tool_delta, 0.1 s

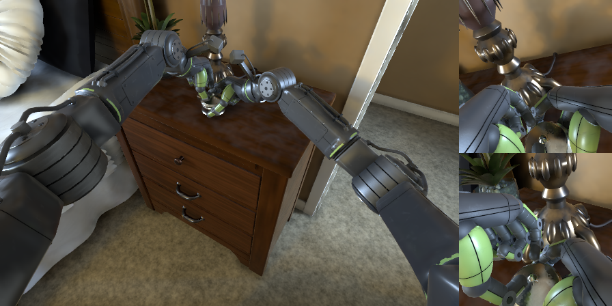R -52 418 593, -73 68 -3, -3 0 100, 58, tips 13 8 124, 23 79 125, 8 82 125, -10 43 56, -22 42 51. L -51 387 599, 29 96 5, -10 8 -99, 11, tips 16 -28 108, 17 -65 108, 6 -44 74, -10 -40 66, -21 -39 59. Camera 1178, 0 72 69, 100 0 0

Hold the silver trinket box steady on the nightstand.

R495500495500500500508t500498500i500507500m498506501r500499503l500500503 L501509485500499499500t501499498i500500500m500500500r500500501l500500500
